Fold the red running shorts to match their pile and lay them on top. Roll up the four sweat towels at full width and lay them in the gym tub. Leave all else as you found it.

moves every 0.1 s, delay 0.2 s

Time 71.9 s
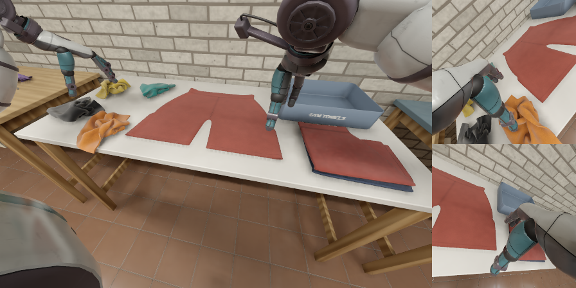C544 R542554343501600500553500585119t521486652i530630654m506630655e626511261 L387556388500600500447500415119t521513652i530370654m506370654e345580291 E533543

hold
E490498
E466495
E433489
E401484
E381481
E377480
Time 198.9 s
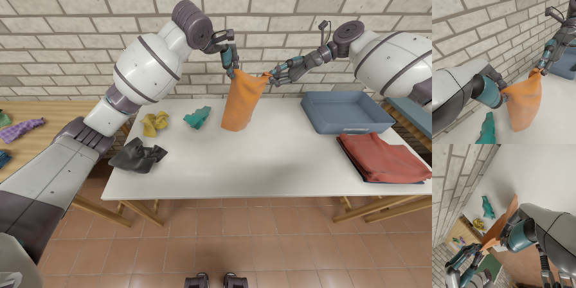C552 R555579406403506477500597526000t520554651i529569653m506567652e644557301 L512578405530595508469518407000t524449652i531430654m507439655e404588321 E500552

R506503520496500500500 L503503519502499499500
R507503521496500500500 L503502520502500499500
R507503521496500500500 L503503521502500499500
R507504521496500500500 L503503521503500499500
R507504521496500500500 L503503521
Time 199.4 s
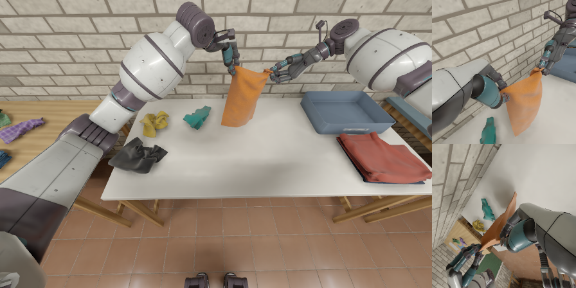C552 R558580416403504477499598519000t520554651i529569653m506567652e636557309 L514579414531595510469520407000t524449652i531430654m507439655e407587323 E500552

R507503521496500500500e475493522 L503503521502499499500
R507503521496500500500 L503503520502499499500
R506503518497500499500 L503503517503500500500
R504502515497500499500 L502502514
R503501511 L501500510
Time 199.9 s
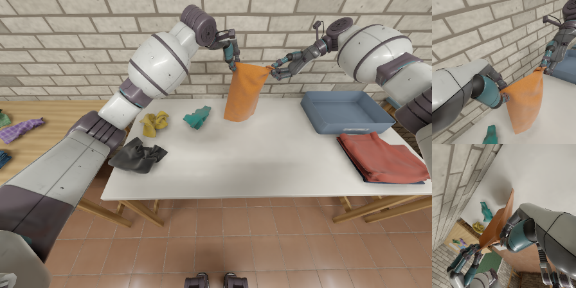C552 R562582427403502476499599512000t520554651i529568653m506567652e622555321 L515581426532594513469523408000t524449652i531430654m507439655e412586325 E500552

R502501507499500500500 L501500507501499499500
R502501504499500500500 L501500504
R501500501
hold
hold
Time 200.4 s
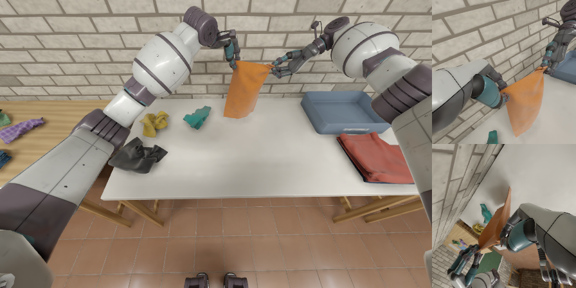C552 R564582433403501476499600509000t520554651i529568653m506567652e611553328 L516582431532593515470525408000t524449652i531430654m507439655e415586326 E500552

hold
hold
hold
R500504500 L500504499
R500509498 L500508498
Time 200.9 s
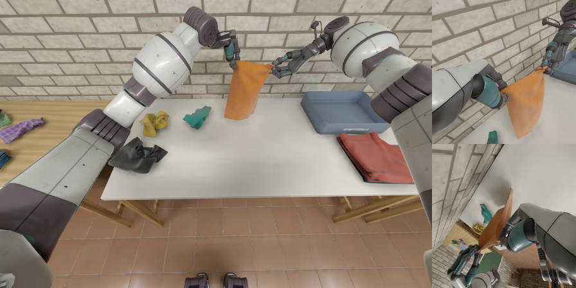C552 R564582433403502476499600509000t520554651i529568653m506567652e611553328 L516582431532593515470525408000t524449652i531430654m507439655e415586326 E500552

R500514496 L500513496500501500500
R501516495 L500516494501501500500e493508494
R501520490 L500520489502500500500
R501522485 L499522484502500499500
R501520481 L500521480502500498500
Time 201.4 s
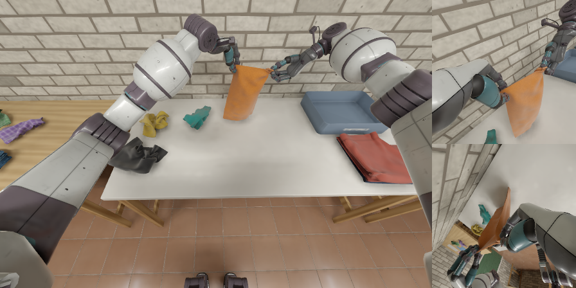C552 R564589431403502476500600509000t520554651i529568653m506567652e615557325 L516588429532593516469526409000t524449652i531430654m507439655e412590323 E500552

R501518478e527510478 L500518478503500499500
R501517477e526508477 L500518477503501499500t501472487
R501517477e524509478 L500519477503501499500
R500519478e520510480 L500519478502500499500
R500520479e518509481 L499520479501500499500
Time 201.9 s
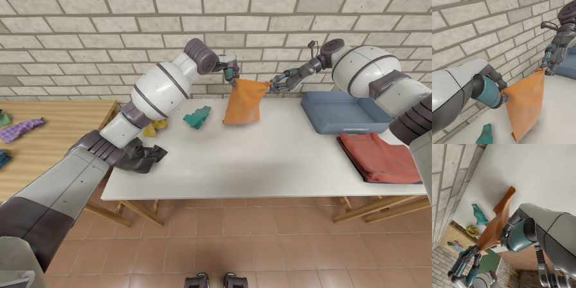C552 R564599421403502476500600509000t520554651i529569653m506567652e626562316 L516598419534592520470531410000t524449652i531430654m507439655e407599316 E500552

R501520480e516508482 L500519480501500499500
R501521480e514508482 L500521480501500500500
R500521480500500500500 L500520480501500500500
R501519480 L499520480501500499500
R500522479 L500522479501500499500
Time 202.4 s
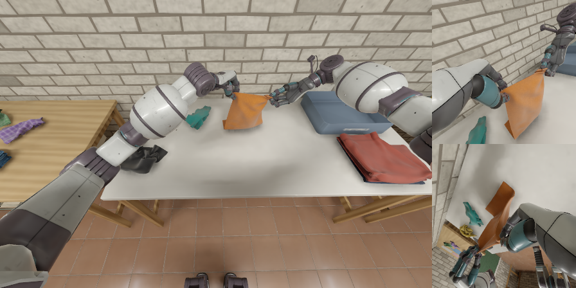C552 R564609410403502476500600508000t520554651i529569653m506567652e636567306 L517608408535591524470535411000t524449652i531430654m507439655e403609307 E500552

R501520480 L500520480
R501520480 L500520480501501500500
R501521480 L500521480502501500500e492512482
R500520480 L500522479e492513481
R500519480 L500520480501500499500e494514481
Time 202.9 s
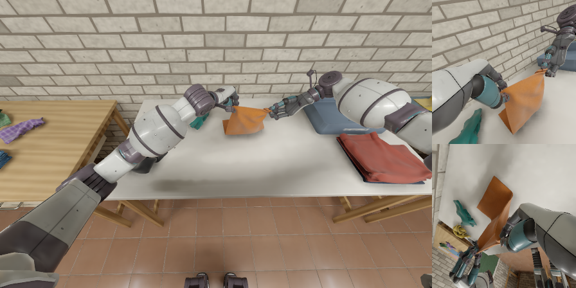C552 R564621399403502476500600509000t520554651i529569653m506567652e642572298 L517619397536590525470537412000t524449652i531430654m507439655e399617297 E500552

R500519480 L500520479501500499500e495515480
R501519480 L500520480502500499500e495514479
R501518480 L500520480e495513479
R500520479 L499521480501500500500e496514478
R500519479 L500521479502500500500e496514477
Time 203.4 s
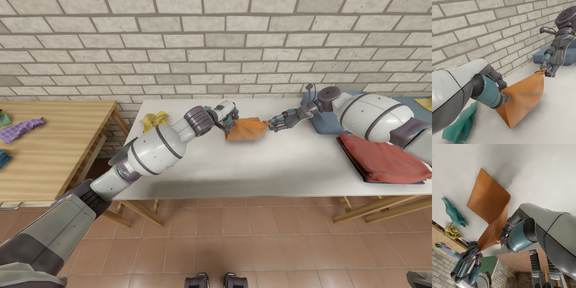C552 R565631388403502476499600509000t520554651i529569653m506567652e647575290 L517630386537588528470540413000t524449652i531430654m507439655e396625286 E500552

R500518480 L500520479502500499500e496513477
R501518480 L500521479502500499500e496513477
R500518479 L500521479e497513476
R500516479 L500520479502500499500e498512475
R500513479 L500518479e498511475
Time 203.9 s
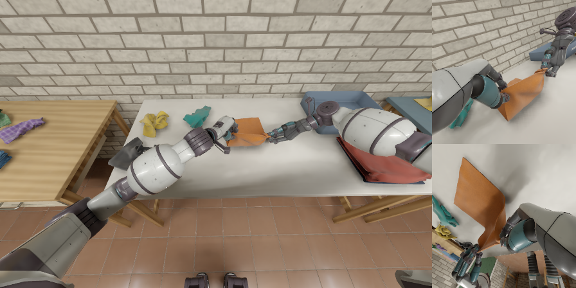C552 R565641377403502476499600509000t520554651i529569653m506567652e652577282 L517641375538587531471543415000t524449652i531430654m507439655e394632274 E500552

R501513478 L499520478502500499500e498511474
R500512478 L500518478503500499500e498511472
R501510477 L500518477503500499500e499511470
R500509477 L500517477503500499500e500511470
R500507480 L499515479503499499500e500510472
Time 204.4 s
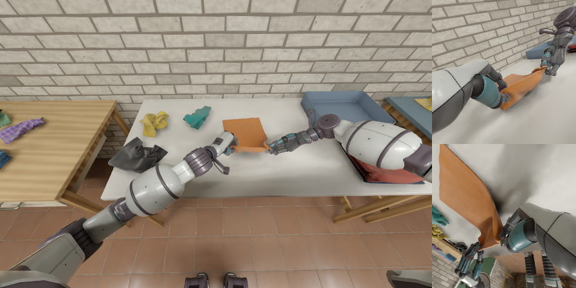C552 R565649365403502476499600509000t520554651i529569653m506567652e656577275 L518652363539585534471547416000t524449652i531430654m507439655e394638260 E500552

R500506483 L500512483e500508477
R500504488 L500508487502500500500
R500503491 L500506491
L500504495
hold
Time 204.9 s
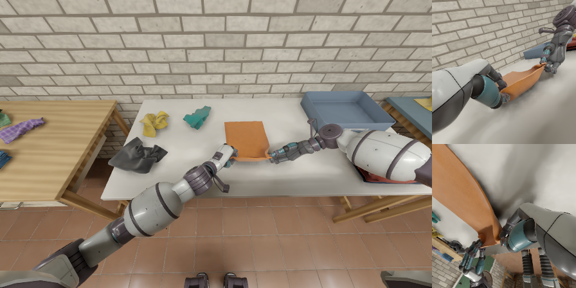C552 R565653356403502476500600509000t520554651i529569653m506567652e659576269 L518659353540583539472551419000t524449652i531430654m507439655e394643247 E500552

R500500500
hold
Rt505525489i500483493
R501500498t504518493i500487495m500495498 L500500499t500480492i498515495m499506496
R501500497t502502499i501496499m500501500 L500500497t498493497i498507498m499498498
R501499496t502492502i501503501m500504502 L500500496t497505501i499499500m499490500
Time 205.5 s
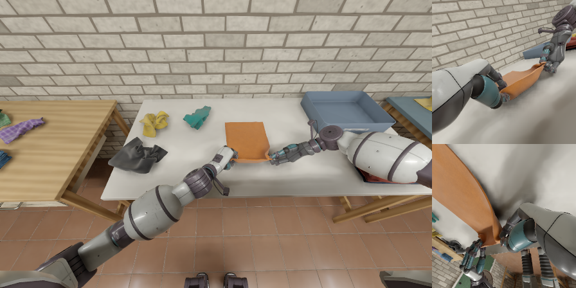C552 R565653354403502476499600509000t520554651i529569653m506567652e660576268 L518660352540583539472551419000t524449652i531430654m507439655e394643245 E500552

R501499496t501491502m500504502 L500500496t497504501i499501500m500492500
R501499496t502489502i500505501m500506502 L500500496t497507501i499498500m500489501
R501500496t500494501i500503501m500503501 L500500496t499504500m500495500
R501499496t500495500i500504500m500504500 L500500496t500505500i500495500m500495500
R502499496t499500500i500501500m500500499 L500501496t500501500i501498500m499500500
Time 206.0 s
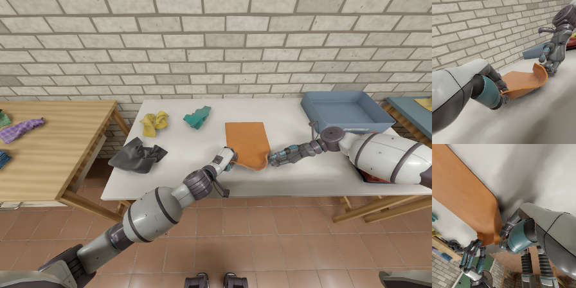C552 R566653352403502476499600508007t521545653i530572654m506572655e660575266 L518660350540583539472551419004t521454653i530430654m506430654e394644244 E500552

R502499496t500497500i500503500m500503500 L500500496t500504500i501496500m500497500
R501500496t500499500i500501500m500501500 L500500497t500502500i500498500m500498500
R500500496t500496500i500504500m500504500 L500500497t500505500i500495500m500495500
R500500496 L500500497
hold
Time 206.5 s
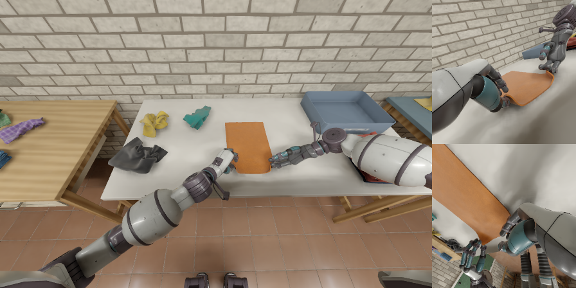C552 R567653350403502476500600509016t521540653i530576655m506576655e661574265 L518660348540583539472551419014t521460653i530425654m506424654e394644242 E500552

L500500499
hold
hold
R506496499504500500500t501499500i500501500m500501500 L498498496499500500500t501501500i500499500m500499500
R513492498508500500500 L496495490497500500500t501502500i500498500m500498500
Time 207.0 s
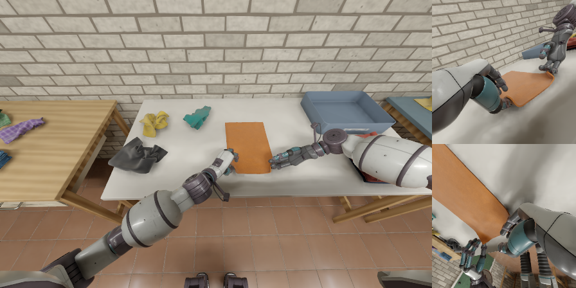C552 R567652349403502476499600508022t521537653i530579655m506579654e662574264 L518660347540583539472551419021t521463653i530421654m506421654e394644241 E500552

R521488497512500500500t500497500i500503500m500503500 L494492485496500501500t500503500i500497500m500497500
R524486496516500500500t500499500i500501500m500501500 L493490483495500502500t500502500i500498500m500498500
R520486499518500499500t500497500i500503500m500503500 L494490488494500502500t500503500i500497500m500497500
R513487503518498499500t500499500i500501500m500501500e507485487 L496490495495500502500t500502500i500498500m500498500
R506487506517496498500t500497500i500503500m500503500 L498490500496499503500t500502500i500498500
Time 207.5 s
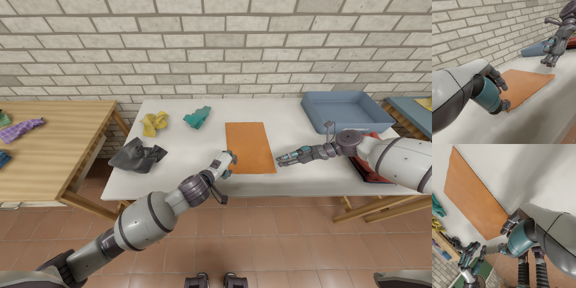C552 R576647348403506477499596529026t521535653i530581655m506581655e666568257 L515656341539586533472545415027t521466653i530418654m506418654e390642240 E500552

R504487507517495497500t500499500i500501500m500501500 L497490503496499503500t500502500m500499500e499495517
R504487506517495497500t500498500i500502500m500502500 L497490503497500503500i500499500
R504487505517495497500 L496490504497500503500i500499500m500498500
R503487506517495497500t500498500 L496490504497500503500m500499500
R503487507517495497500m500501500 L496489505497499503500t500501500i500499500m500499500
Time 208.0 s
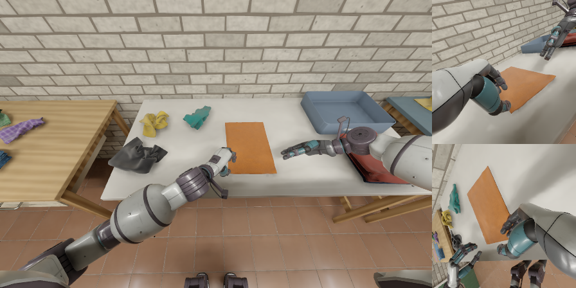C552 R579641351406519473499581558031t521532653i530584655m506584655e668563251 L513651340534590528471538412032t521468653i530416654m506416654e388640247 E500552

R503487507517495497500i500501500m500501500 L495490505497499503500
R503488506517495497500t500499500m500501500 L495490506497500503500t500501500i500499500m500499500
R503489506517495497500m500501500 L494491506497500503500
R503489506517494497500t500499500i500501500m500501500 L494491506497499503500t500501500i500499500m500499500
R502489507516494497500t500499500m500501500 L494491506497499503500
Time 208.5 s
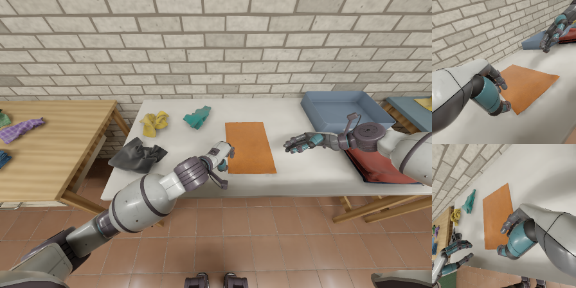C552 R581635354410533472496558581034t521531653i530585655m506585655e670560248 L510646343529593523470532410034t521469653i530415654m505414654e388637255 E500552

R503490507517495497500i500501500m500501500 L494491507497500503500t500502500i500499500m500499500
R503492507517495497500t500498500m500501500 L494492508497500503500
R503493508517495497500i500501500 L494492508497500503500i500498500m500499500
R503494508517495497500m500501500 L494492508497500503500
R503495508517495497500i500501500 L494493509497499503500t501501500m500499500
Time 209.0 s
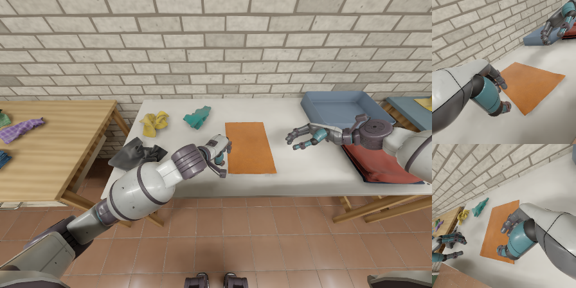C552 R583630358415547475489530595037t521529653i530587655m506587655e670559246 L507641347524595518469525408037t521471653i530413654m505413654e388634262 E500552

R503496509517494497500m500501500 L494494509497499503500
R503497509516495496500t501499500i500501500m500501500 L494494509497499503500m500499500e500491515
R502498510511496492500 L495494510497499503500t500501500
R500497512507497486500t500499500i500501500m500501500 L495495511497499503500i500499500m500499500
R498497513505498483500t500499500 L495496514497498504500
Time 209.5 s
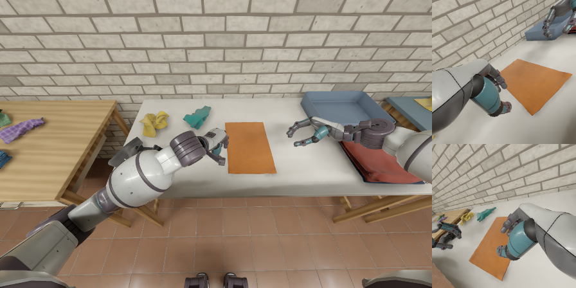C552 R584628363421559484481501598039t521528653i530588655m506588655e670561246 L503638351519597513469518407039t522472653i530412654m505412654e388631269 E500552

R498497515504499482500t500499500i500501500e499492513 L496495517498498504500t500501500
R497498517504499482500 L497496519498498504500
R497498518504499482500t500499500m500501500 L497496521498498504500t500501500m500499500
R496498519504498482500 L498495524498498503500
R495499520504498482500t500499500i500501500 L498496525498498503500t500501500i500499500
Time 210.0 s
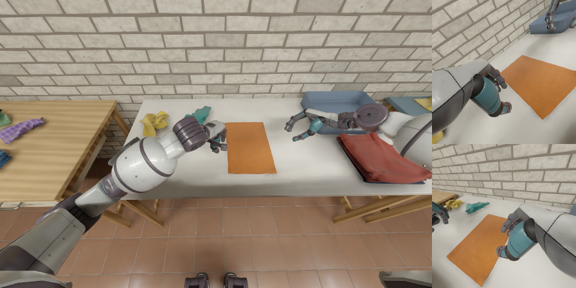C552 R584628372446583488477499597042t521527653i530589655m506589655e669559253 L500635360511599508472511405041t521473653i530411654m505411654e392627280 E500552

R493500521505499482500 L498497526497498504500
R493500522505499481500t500499500m500501500 L498497528498498504500t500501500m500499500e510489521
R493501522504498481500 L499497529498499503500
R493502522504498482500 L498497529498499503500
R493503520504499484500 L498498526498498503500
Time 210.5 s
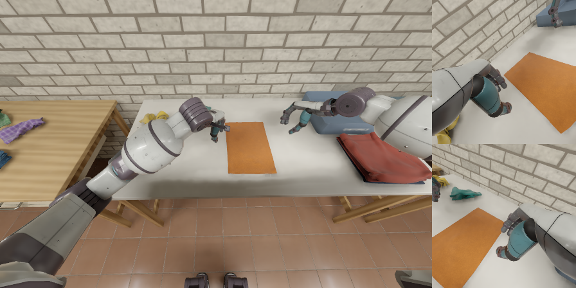C552 R582629384477597494473499596044t521526653i530590655m506590655e664562266 L499633375505600503474504403043t521474653i530410655m505410654e397622291 E500552

R494502517504499486500t500499500i500501500 L499498521499498503500t500501500i499499500
R496501513503499490500e492502517 L499499516
R497502508502499493500 L500499511500499501500
R498501504501500496500 L500499505
hold
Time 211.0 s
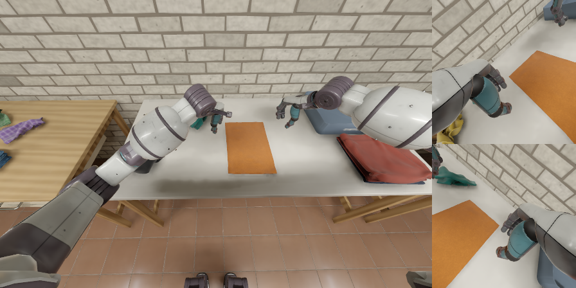C552 R580630392497600500472500596045t521525653i530591655m506591655e659565275 L497633385501600500477501403045t521474653i529409654m505409654e401619297 E500552

hold
L500500500
L500500501
R498501503 L503501504
R496502506t500501500i500499500 L506501507
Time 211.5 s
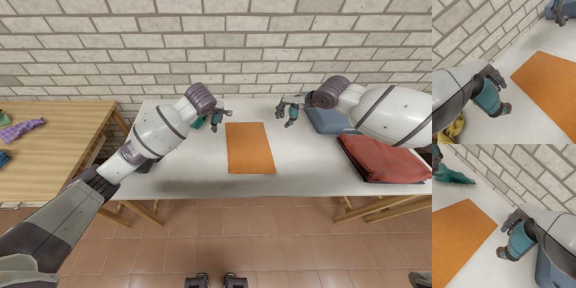C552 R580630393500600500472500596045t521525653i530591655m506591655e658565277 L497632386501600501477501403045t521475653i529409654m505409654e402619298 E500552

R493503510500500501500 L509503512i500501500
R491504513500501501500m500499500 L512504516499499499500t500499500m500501500
R489506516499502501500 L516505520499498498500t500497500i500502500
R487508519499502502500t500501500i500499500m500498500 L518506524t500499500
R486511520500502502500t500503499i500497499m500498499 L519508525500499499500t500498500i500502500m500501500e521496512
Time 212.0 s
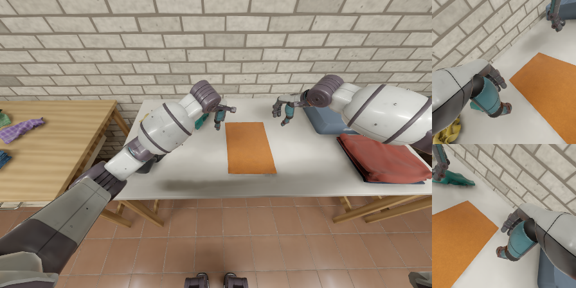C552 R577631398499600500473500596044t521526653i530590655m506590655e656567281 L502634392502600499478500402044t521474653i529410654m505410654e407618301 E500552

R487513520t500501500i500498500m500498500 L519511524500498498500t501493499i500505499m501503499e520496510
R487514519500502502500t500502500i500498500m500499500 L518512523501498498500t500500501i501500500m501500500
R487516518500502502500t500506499i499496499m500498499 L517514522501498498500t500495500i500503500m500502500
R487519517500502502500t500501500i500499500m500499500 L517517521500498498500t499502501i500499501m500500501
R488521516500502502500t500504500i500497500m500498500 L517520520500497497500t500497499i500501500m500501500
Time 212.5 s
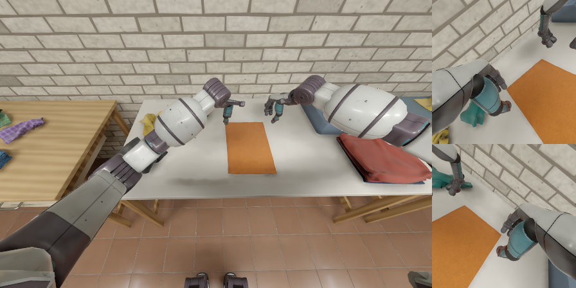C552 R568639409495600498476500597037t521529653i530587654m506588654e646574292 L513640406505600499481500402037t522470653i530413654m506412654e421617308 E500552

R489524515500502502500t500498501i500501501m500500501 L515522519500497497500t500501500m500502500
R490526513500503502500t500502500i500498500m500499500e487512510 L512525516501498498500i500501500
R491528511501503502500t501508499i500495499m500496499e488512508 L511526513501498498500t500499500i500501500m500501500
R493528509501502502500t500499500i500499500m500499500 L508528509501498498500t500494499i500504499m500501499
R495526506t500498500i500502500 L506525505t500501500i500501500m500501500
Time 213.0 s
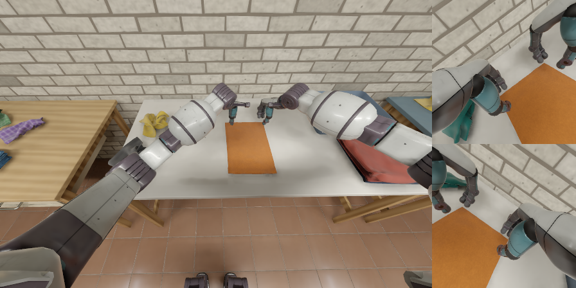C552 R563651416491600497480501598034t522532653i530585655m506586655e639580297 L519651415508600498485499401035t521469653i530414655m506414654e430617310 E500552

R496522503 L503522503t500502500i500499500
R498517501 L502516502
R499512500500500500500 L501511501
hold
L500502499
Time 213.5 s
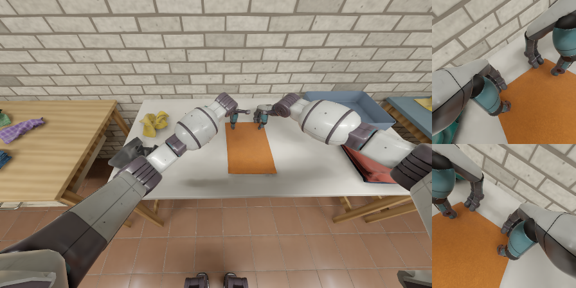C552 R560663418490599498481500598034t522531653i530585654m506585655e634586299 L522662418510600499486500401034t521469653i530415654m506415654e435620308 E500552

R500500500
hold
hold
hold
R500501501 L500501501
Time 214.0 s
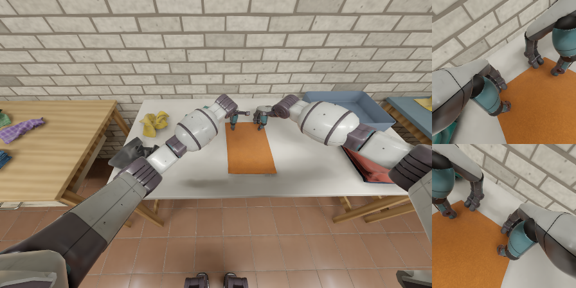C552 R560664418490599498481500598034t522531653i530585654m506585655e634587299 L522663418510600499486500401034t521469653i530415654m506415654e435621308 E500552

R500502501 L500502501
R500504500 L500503500
R500504500 L500503500
hold
hold
hold
